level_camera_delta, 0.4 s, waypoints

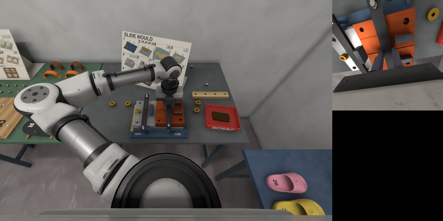R 13 514 389, 0 100 1, 100 0 0, 24. Base. Head 0 54. Camera 608, 0 81 58, 100 0 0

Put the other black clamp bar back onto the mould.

R500502501500500500476 B500500500 E499500
